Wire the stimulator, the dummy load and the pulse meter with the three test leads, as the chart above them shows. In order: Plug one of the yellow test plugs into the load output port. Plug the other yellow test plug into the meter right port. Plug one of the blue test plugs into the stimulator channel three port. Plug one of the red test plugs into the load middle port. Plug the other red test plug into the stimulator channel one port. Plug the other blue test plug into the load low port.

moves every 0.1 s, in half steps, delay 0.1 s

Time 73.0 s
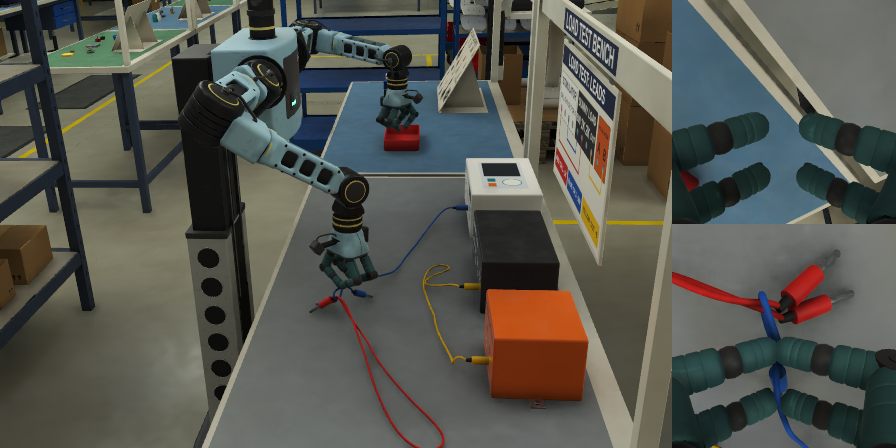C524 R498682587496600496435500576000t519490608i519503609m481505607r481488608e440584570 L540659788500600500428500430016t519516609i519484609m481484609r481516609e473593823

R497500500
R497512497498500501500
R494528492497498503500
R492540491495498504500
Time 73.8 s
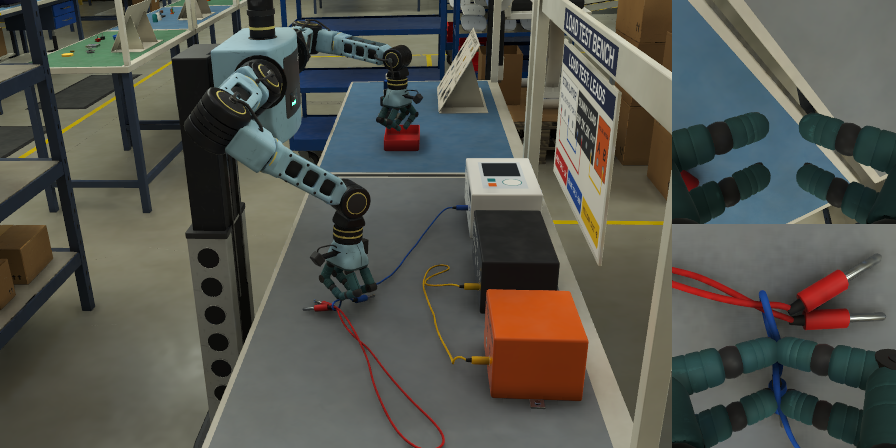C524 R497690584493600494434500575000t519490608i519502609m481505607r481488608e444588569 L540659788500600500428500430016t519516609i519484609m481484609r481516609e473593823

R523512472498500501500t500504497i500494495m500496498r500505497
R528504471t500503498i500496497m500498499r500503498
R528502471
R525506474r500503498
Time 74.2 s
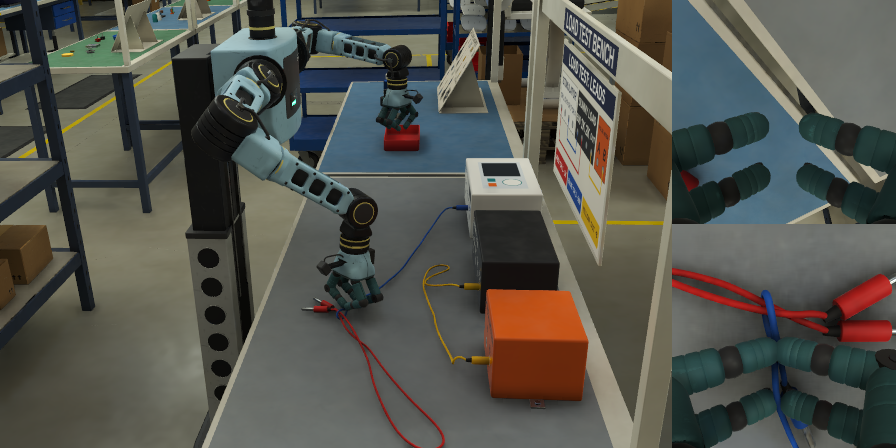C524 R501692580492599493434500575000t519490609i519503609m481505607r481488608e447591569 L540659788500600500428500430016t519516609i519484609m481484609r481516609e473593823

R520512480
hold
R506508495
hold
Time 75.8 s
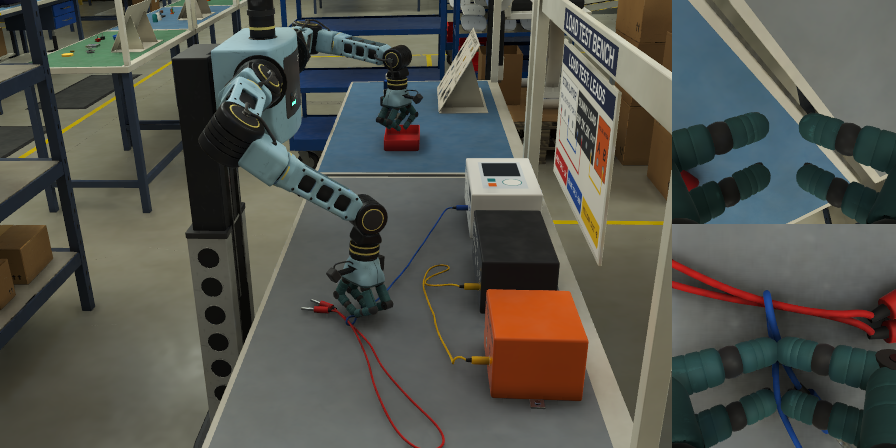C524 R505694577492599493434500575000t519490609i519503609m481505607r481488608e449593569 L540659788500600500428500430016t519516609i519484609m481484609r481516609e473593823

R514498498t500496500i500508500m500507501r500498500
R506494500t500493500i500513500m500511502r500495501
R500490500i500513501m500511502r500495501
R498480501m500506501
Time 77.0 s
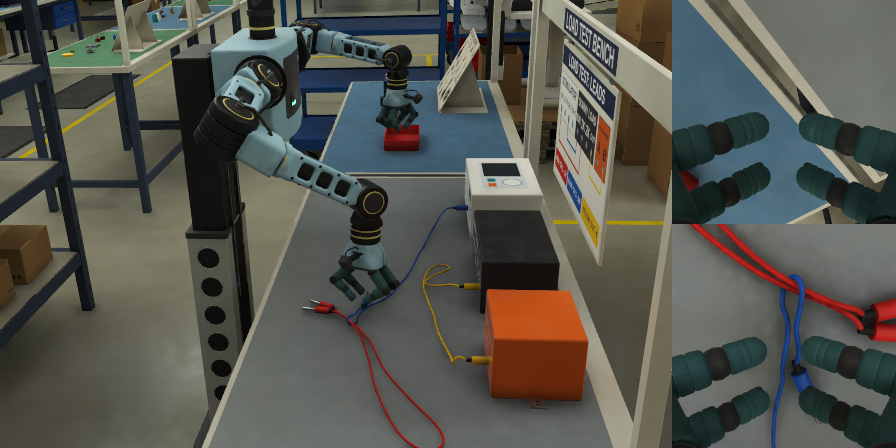C524 R506687580496599490411501546018t519483609i519517609m481517609r481483609e446590569 L540659788500600500428500430016t519516609i519484609m481484609r481516609e473593823

hold
hold
hold
hold
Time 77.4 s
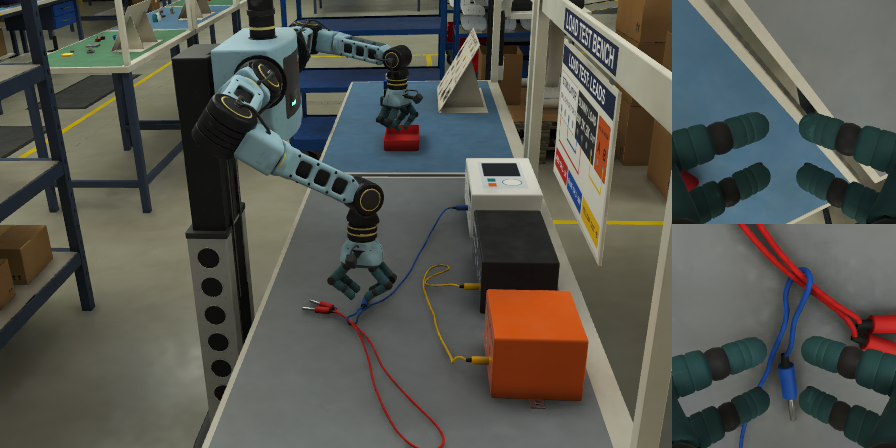C524 R506687581497599490404501529018t519483609i519517609m481517609r481483609e446589569 L540659788500600500428500430016t519516609i519484609m481484609r481516609e473593823

hold
R499512511493492504500t500498501i500502500m500502500r500498500
R501526520484484506500
R504538526481482506500t500498500
R504542523481484503500
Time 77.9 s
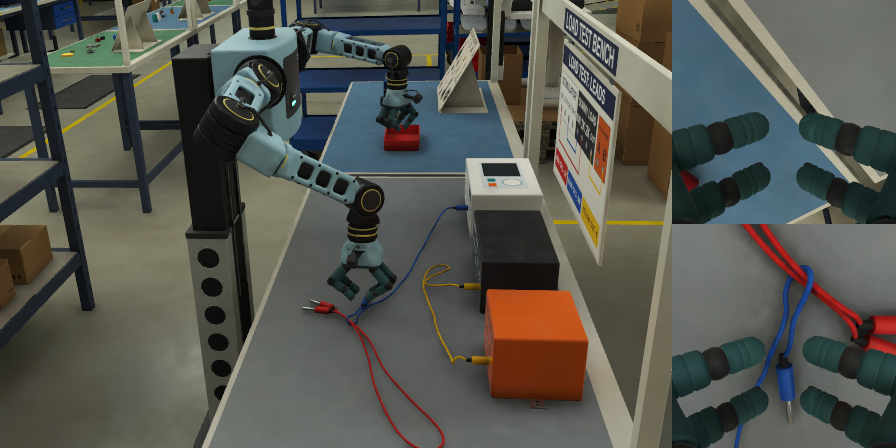C524 R506688582496599487403500526021t519482609i519519609m481518609r481482609e447591569 L540659788500600500428500430016t519516609i519484609m481484609r481516609e473593823

R502538514486488502500
R499534508
R498522504
R498512501
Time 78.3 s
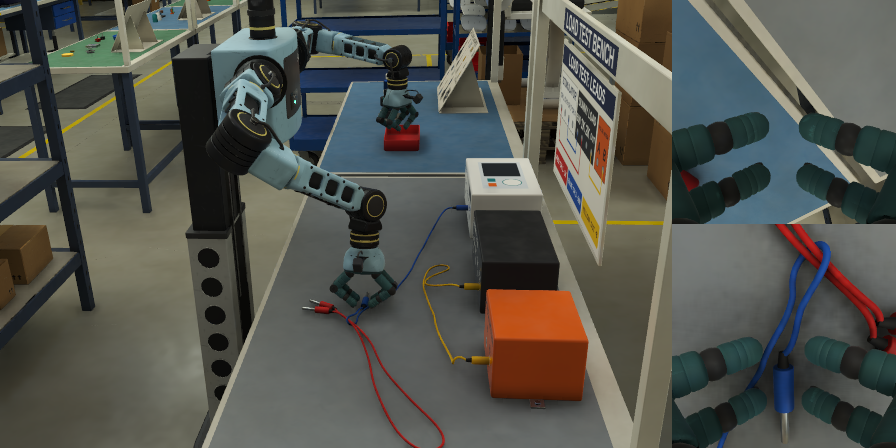C524 R506695585496597478402500518022t519481609i519519609m481519609r481481609e452598569 L540659788500600500428500430016t519516609i519484609m481484609r481516609e473593823

hold
Rt500505501i500495500m500496501r500504501
Rt500505500m500496501r500504501
Rt500505500i500495500m500496501r500504501
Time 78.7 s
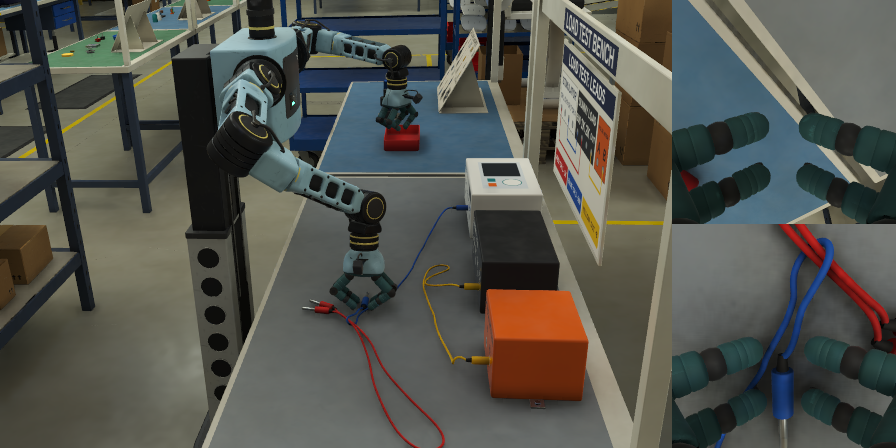C524 R506695585496597478402500518018t519483609i519517609m481518608r481482608e452598569 L540659788500600500428500430016t519516609i519484609m481484609r481516609e473593823

Rt500503500i500496500m500496501r500504501
Rt500502499i500497498m500498499r500502499
Rt500504497i500493496m500494497r500506497
Rt500506496i500491494m500491495r500509495
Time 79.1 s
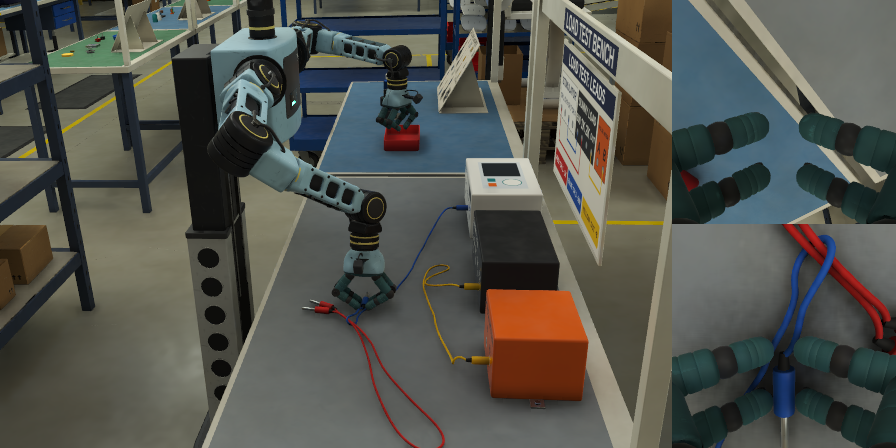C524 R507695585496597478402500518009t519487609i519512609m481514608r481486608e452598569 L540659788500600500428500430016t519516609i519484609m481484609r481516609e473593823

R497492497500500500500i500493496m500493497r500507497
R495478494500498500500t500502500i500497499
R490466482500490500500i500499500m500496499r500504499
R485458470500482500500t500499502i500502502m500498500r500502500
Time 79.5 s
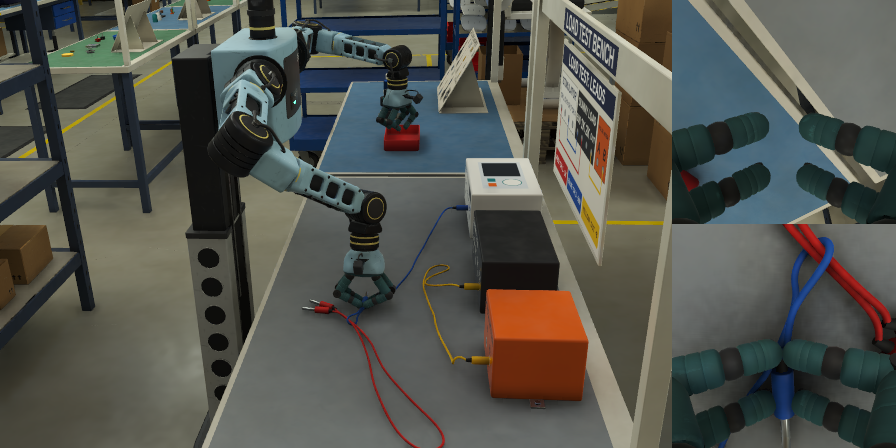C524 R506694585496597478402500517000t519491607i519507606m481512607r481487608e451596569 L540659788500600500428500430016t519516609i519484609m481484609r481516609e473593823

R483458465500476500500
R483464465500476500500i500501501
R486474475t500497501i500504501m500500501r500501500
hold
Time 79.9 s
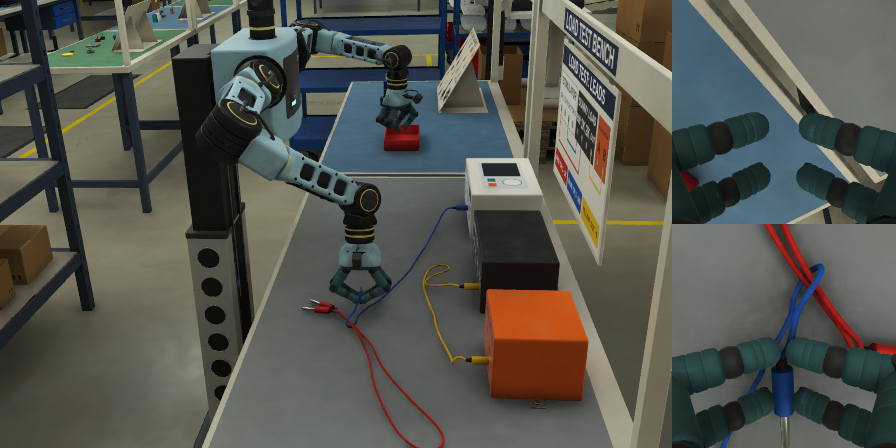C524 R504688580499597478400500506002t519490608i519509608m481513609r481487609e446590569 L540659788500600500428500430016t519516609i519484609m481484609r481516609e473593823

R496494493500496500500i500503501
hold
Rr500502500
hold
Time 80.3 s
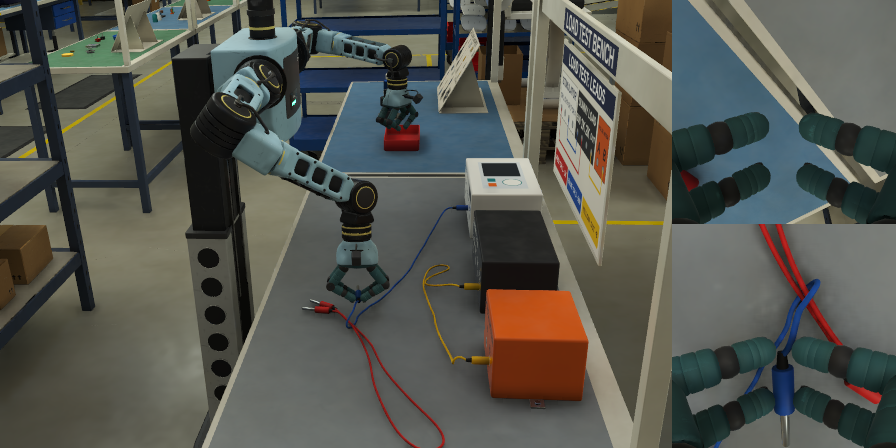C524 R504687578499598478400500503008t519488609i519512609m481513610r481486609e445589569 L540659788500600500428500430016t519516609i519484609m481484609r481516609e473593823

hold
Rm500498499
hold
R492496491500492500500r500502499
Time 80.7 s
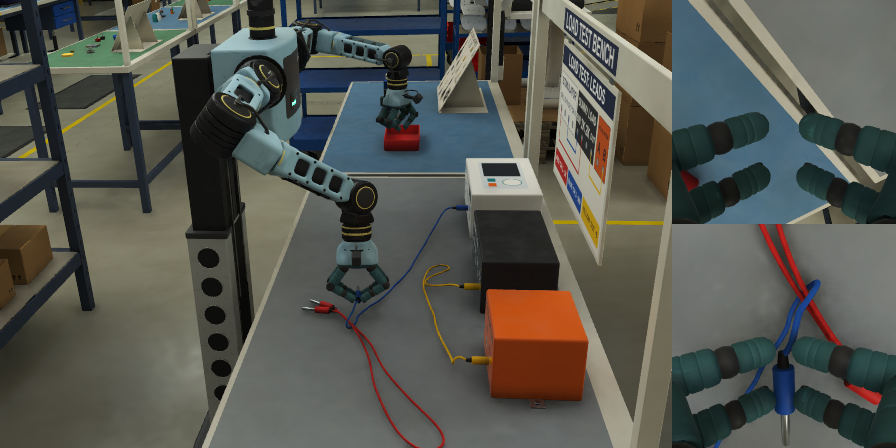C524 R504687578499597478400500503008t519488609i519512609m481513610r481487610e445589569 L540659788500600500428500430016t519516609i519484609m481484609r481516609e473593823

R482492473500480500500m500498498
R470488455500466500500
R460484437500454500500
R453486430500444500500e454444513
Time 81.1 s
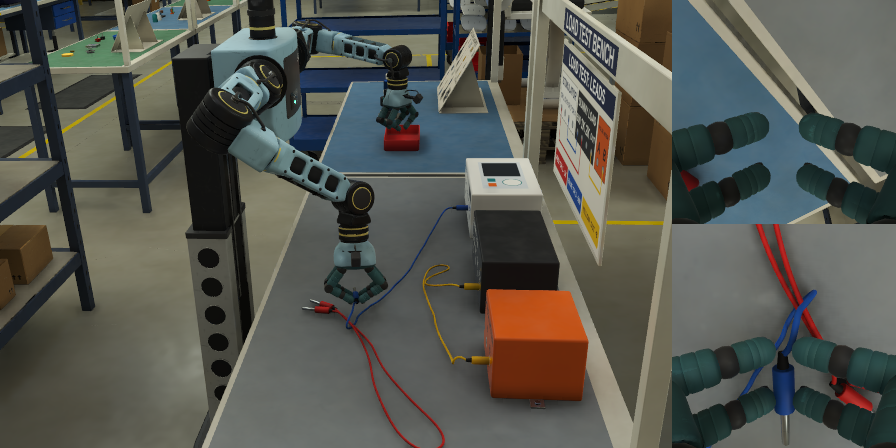C524 R502686575501598478400500495008t519488609i519512609m481513609r481487610e443586569 L540659788500600500428500430016t519516609i519484609m481484609r481516609e473593823

R449488425499438498500r500503498e449444517
R447496429499434498500e455448518
R444504435499432498500m500497498e467454517
R445514445500432500500
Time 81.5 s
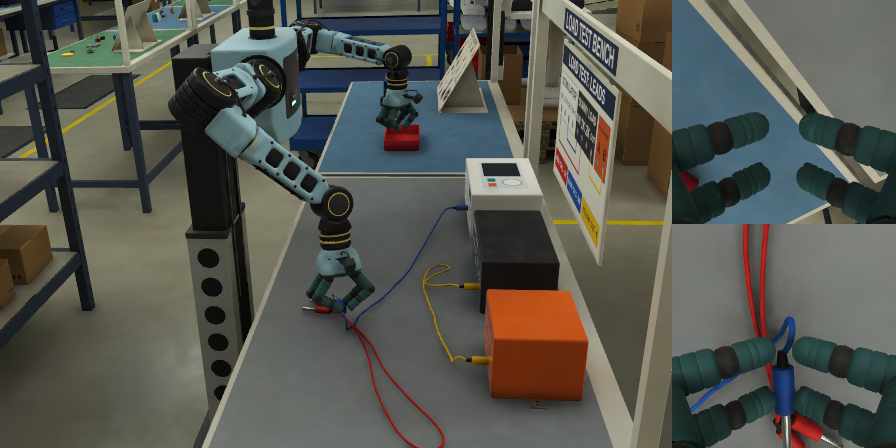C524 R495684564508597479407500464008t519488609i519512609m481513609r481487609e436578572 L540659788500600500428500430016t519516609i519484609m481484609r481516609e473593823

R448524452500436500500
R456534464500446500500m500500501r500499500
R468540475499462498500m500501501
R480542486m500502501r500498501
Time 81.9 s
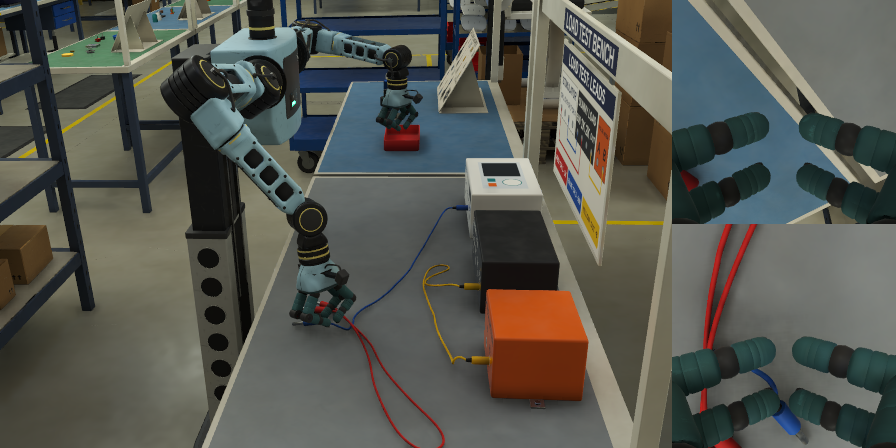C524 R487689556515598484426500433008t519488609i519512609m481511608r481489608e434573573 L540659788500600500428500430016t519516609i519484609m481484609r481516609e473593823

R490540495500490500500t500499500i500501500m500502501r500498501
R494532500500496500500t500492500i500508500m500508500r500492500
R497520500m500508500r500492500
Rm500506500
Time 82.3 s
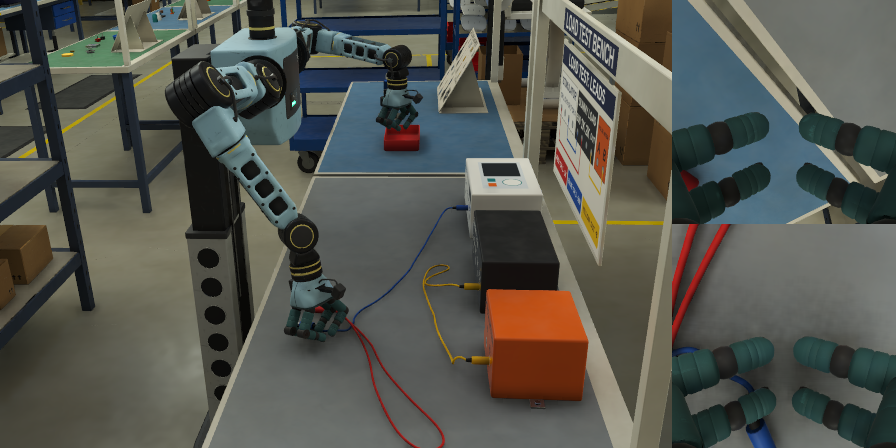C524 R485695555516597485431500428017t519483609i519516609m481516609r481484609e436577572 L540659788500600500428500430016t519516609i519484609m481484609r481516609e473593823

hold
Rm500503501
Rr500498501
R498490501m500503502r500497502
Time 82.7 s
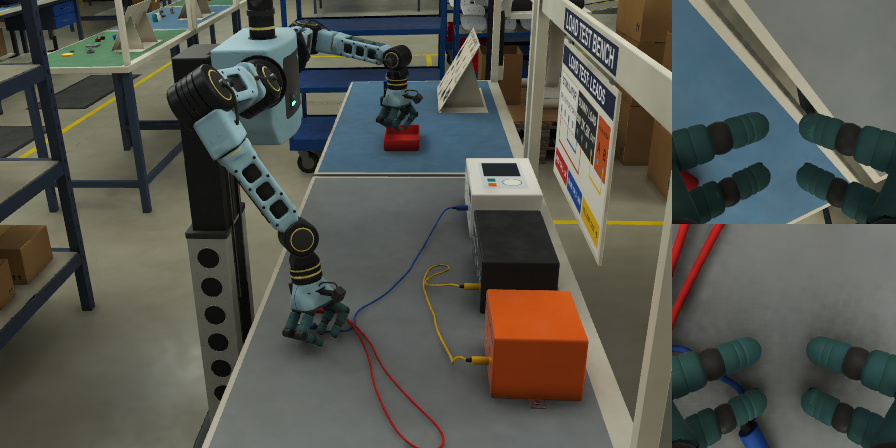C524 R485695555516597485431500428024t519480609i519520609m481518608r481481608e436577572 L540659788500600500428500430016t519516609i519484609m481484609r481516609e473593823

R498472501
R499456498
R498446501m500500501r500500501
R498454501m500499499r500501499
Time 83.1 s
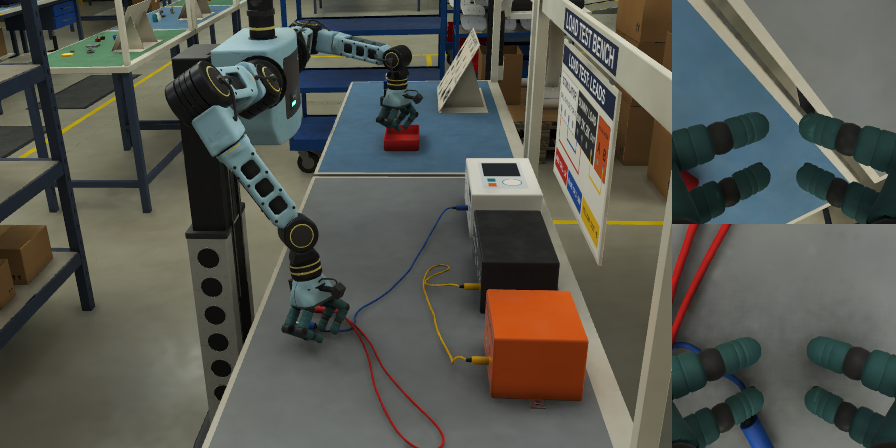C524 R485692555516597485431500428024t519480609i519520609m481521610r481479610e435575572 L540659788500600500428500430016t519516609i519484609m481484609r481516609e473593823

R498470501m500499499r500501499
hold
hold
hold
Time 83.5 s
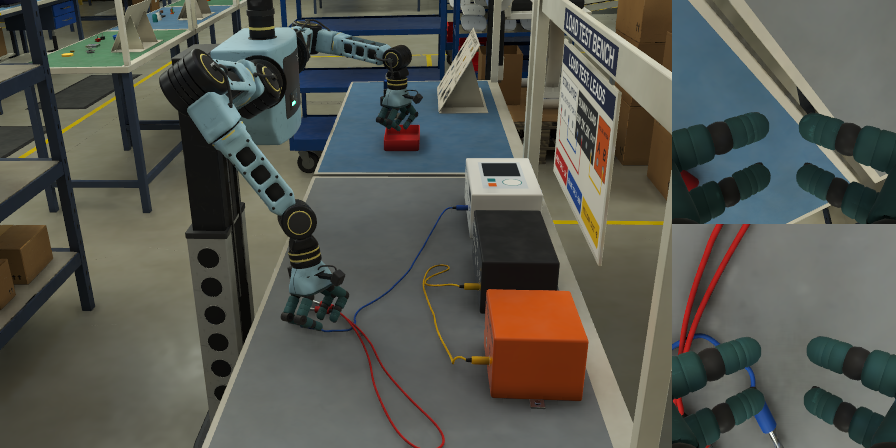C524 R485686555516597484431500428024t519480609i519520609m481520609r481480609e434570574 L540659788500600500428500430016t519516609i519484609m481484609r481516609e473593823

hold
R497500505t500501500i500499500m500499500r500501500
R494500521501500502500i500498499m500498499r500502499
R491500542504498505500t500503499i500495498m500495498r500505498
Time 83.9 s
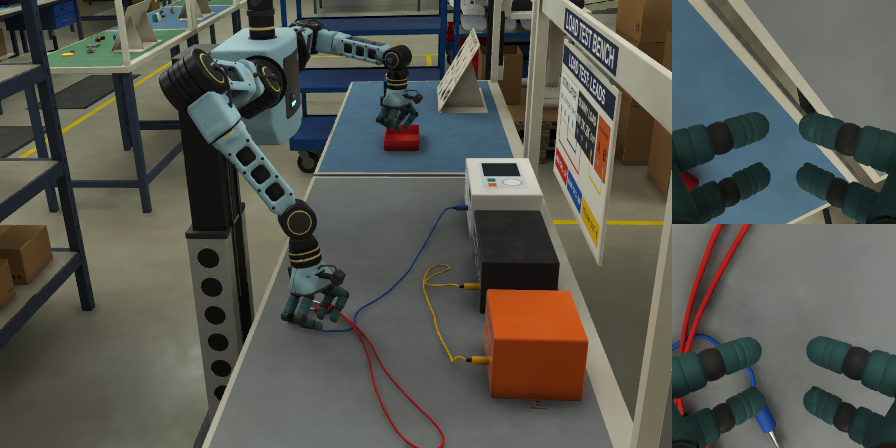C524 R485686555516597485431500428023t519480609i519520609m481520609r481480609e434570574 L540659788500600500428500430016t519516609i519484609m481484609r481516609e473593823

R489500570508496509500t500501500i500499500m500499500r500501500
R485500597512494514500t500503498i500495498m500496498r500504498
R482500615515492514500t500501500i500499500m500499500r500501500
R482500623516492515500t500503499i500496498m500495498r500505498
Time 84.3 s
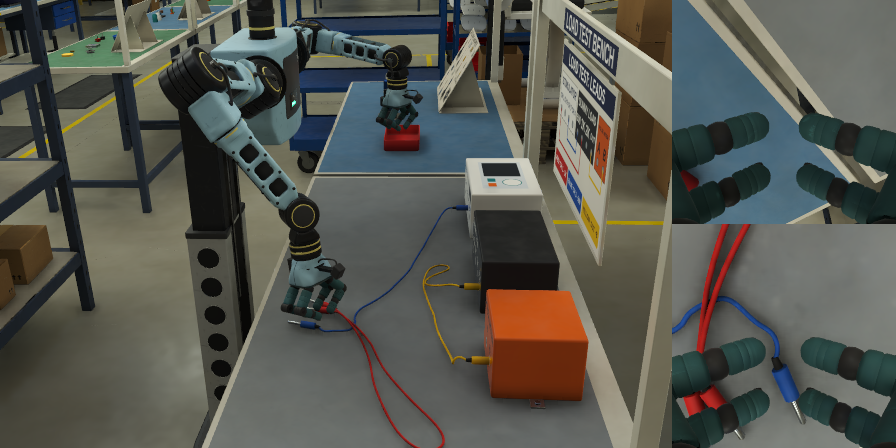C524 R484687566512599489432500426017t519483608i519516608m481516608r481484607e433570574 L540659788500600500428500430016t519516609i519484609m481484609r481516609e473593823

R481502626516492515500t500500501i500499501m500499501r500501501
R482502623514492517500t500503499i500496499m500496499r500504499
R483502606512492514500t500500501i500502502m500502502r500498502
R485500584509494511500
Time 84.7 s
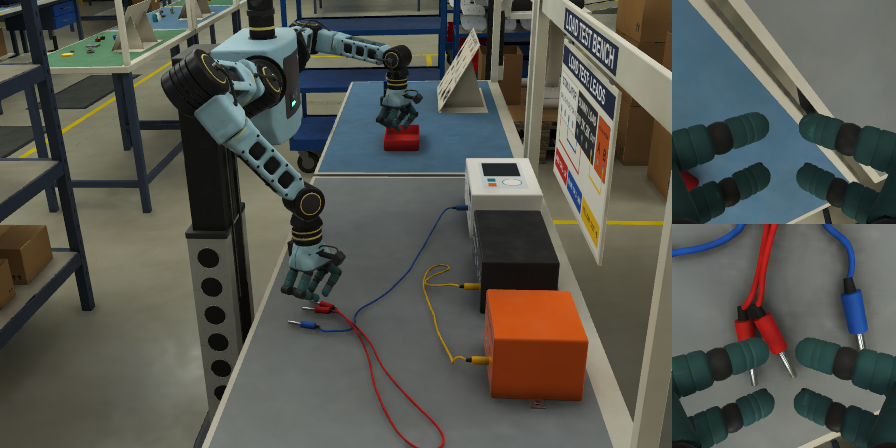C524 R481687585504600496436500423012t519485608i519513607m481513607r481487607e434571574 L540659788500600500428500430016t519516609i519484609m481484609r481516609e473593823

R490500553
Ri500501501
hold
R498500504501500502500
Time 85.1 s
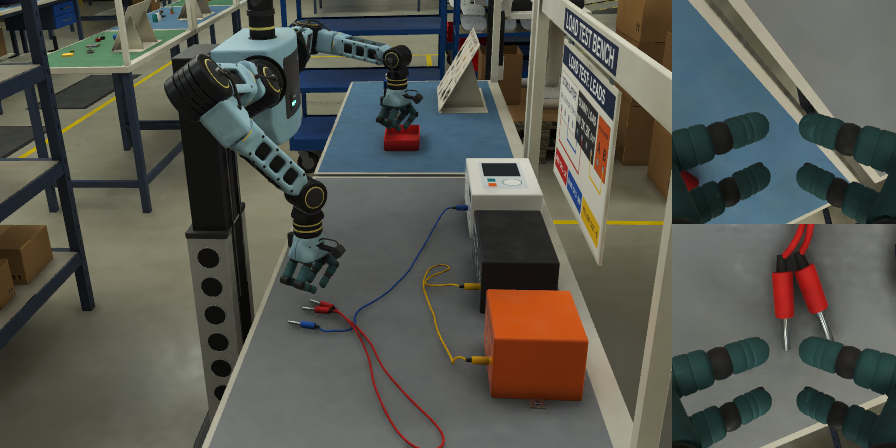C524 R480687593501600499437500422015t519484609i519516609m481516609r481484609e436573573 L540659788500600500428500430016t519516609i519484609m481484609r481516609e473593823

hold
hold
hold
R490514503503498503500i500499500m500499500r500501500
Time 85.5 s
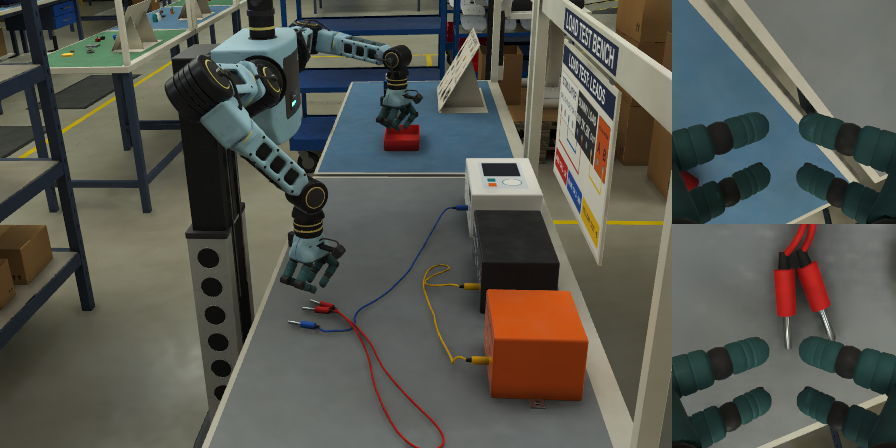C524 R480687594500600500437500422015t519484609i519516609m481516609r481484609e436573573 L540659788500600500428500430016t519516609i519484609m481484609r481516609e473593823

R482528507507498505500t500501500
R479540510508498506500
R482542507505498506500
R487538506
